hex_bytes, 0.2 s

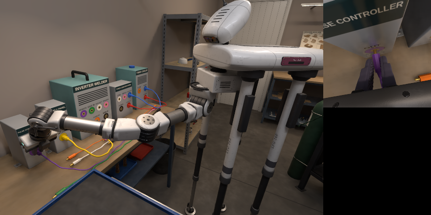R -505 468 598, -46 84 29, 52 -1 86, 14. Base. Camera 558, 1 39 92, 100 -3 0

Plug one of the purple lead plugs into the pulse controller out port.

835801824800800800FFF800800800
